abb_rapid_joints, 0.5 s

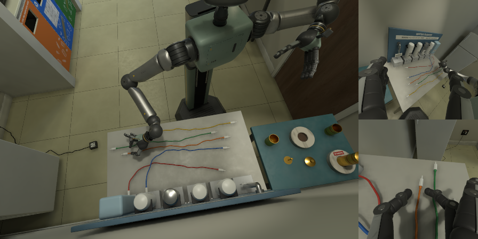R joints -36 57 14 116 38 -99 159, 322 -678 74, -5 -78 -63, -100 4 2, 26, tips 0 -22 145, 23 100 131, 0 21 146, -23 102 129. L joints 89 75 -35 135 -55 24 -132, 427 127 534, 46 -81 -37, -77 -57 30, 126, tips 0 76 145, 23 -74 147, 0 -74 147, -23 -74 147. Torso joints 752. Base. Camera 703 -467 1138, -38 12 -92, 40 91 -5
T_ROB_R: MoveAbsJ [-35.6,56.7,13.6,115.7,37.9,-99.2,159.2], vmax, fine, tool0;
T_ROB_R: g_MoveTo 25.9;
T_ROB_R: Set_thumb [0.0,-22.5,145.1];
T_ROB_R: Set_index [23.0,100.3,131.3];
T_ROB_R: Set_middle [0.0,21.1,146.3];
T_ROB_R: Set_ring [-23.0,102.3,129.5];
T_ROB_L: MoveAbsJ [89.5,75.1,-35.3,134.8,-54.8,24.4,-131.7], vmax, fine, tool0;
T_ROB_L: g_MoveTo 126.1;
T_ROB_L: Set_thumb [0.0,75.8,144.9];
T_ROB_L: Set_index [23.0,-74.1,146.5];
T_ROB_L: Set_middle [0.0,-74.1,146.5];
T_ROB_L: Set_ring [-23.0,-74.1,146.5];
Set_torso [752.3];
Set_base [0.0,0.0,0.0];

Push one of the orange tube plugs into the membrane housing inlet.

T_ROB_R: MoveAbsJ [-34.5,56.1,13.0,114.2,38.1,-99.5,159.7], vmax, fine, tool0;
T_ROB_R: g_MoveTo 24.0;
T_ROB_R: Set_thumb [0.0,-20.5,145.1];
T_ROB_R: Set_index [23.0,102.3,129.3];
T_ROB_R: Set_middle [0.0,20.6,146.5];
T_ROB_R: Set_ring [-23.0,102.3,129.6];
T_ROB_L: MoveAbsJ [89.5,75.0,-35.3,134.8,-54.9,24.4,-131.7], vmax, fine, tool0;
Set_base [0.1,0.0,0.0];
